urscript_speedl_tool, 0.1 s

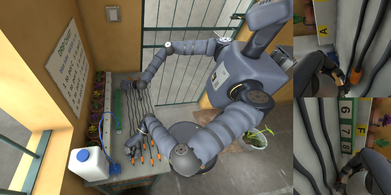R -128 738 757, -17 63 76, -98 0 -22, 0, tips 15 36 124, 16 58 125, 6 44 69, -9 40 61, -21 39 55. L -29 738 216, 13 64 -76, 99 1 17, 0, tips 15 -37 124, 16 -59 126, 7 -44 69, -10 -41 61, -21 -40 55. Base. Camera 751, 4 75 66, 100 -6 0

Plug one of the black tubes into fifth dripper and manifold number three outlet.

speedl(in_tool([-0.001, -0.004, -0.002, -0.01, 0.05, 0.01]), a=5) # right
rq_move(254) # right
set_thumb([0.000, 0.000, 0.000]) # right
set_index([0.000, 0.000, 0.000]) # right
set_middle([0.000, 0.000, 0.000]) # right
set_ring([-0.005, 0.000, -0.010]) # right
set_little([-0.002, 0.001, -0.012]) # right
speedl(in_tool([-0.005, -0.003, -0.005, 0.00, 0.00, 0.00]), a=5) # left
rq_move(255) # left
set_thumb([0.000, 0.000, 0.000]) # left
set_index([0.000, 0.000, 0.000]) # left
set_middle([0.000, 0.000, 0.000]) # left
set_ring([0.000, 0.000, 0.000]) # left
set_little([-0.001, 0.000, -0.010]) # left
set_base([0.000, 0.000, 0.00])
